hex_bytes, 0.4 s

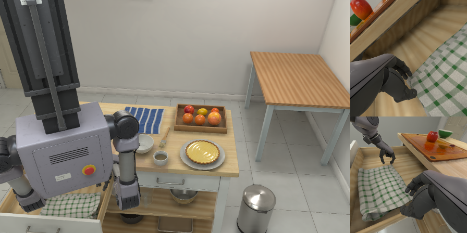R -387 1330 1160, -24 89 -38, -71 10 69, 36, tips 15 22 124, 23 72 126, 5 72 125, -11 40 66, -27 38 60. L -720 1424 1167, -1 99 -15, -7 -15 -99, 36, tips 15 -21 125, 23 -73 126, 5 -73 126, -11 -40 66, -27 -38 60. Base. Camera 1452, 1 58 81, 100 -2 0

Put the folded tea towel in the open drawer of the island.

800800800800800800A018008008008008008008008008008008008008008008008227EC83E8008008009FD800800800800800800800800800800800800800800800800800800
